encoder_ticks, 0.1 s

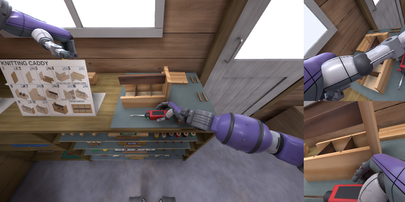R joints 64 53 -72 115 21 -26 102, 464 -36 46, 1 77 -63, 100 -3 -2, 62, tips 15 8 124, 21 86 125, 4 85 125, -12 86 121. L joints 106 72 -50 118 95 -83 12, 443 241 334, 0 0 -100, -82 58 0, 5, tips 123 -19 42, 24 -45 57, 2 -33 62, -10 -38 59. Torso joints 440. Base. Head 0 49. Camera 161 0 501, 66 0 -75, 0 -100 0
2771,2654,1225,3360,2285,1750,3214,62,15,8,124,21,86,125,4,85,125,-12,86,121,3251,2867,1483,3394,3132,1108,2184,5,123,-19,42,24,-45,57,2,-33,62,-10,-38,59,440,0,0,2048,2048,2605

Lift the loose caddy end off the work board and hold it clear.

2791,2665,1226,3386,2308,1729,3211,62,14,8,124,21,86,125,4,86,125,-12,86,121,3251,2867,1483,3394,3132,1108,2184,5,123,-18,42,24,-45,57,2,-33,63,-10,-37,59,440,0,0,2048,2046,2603
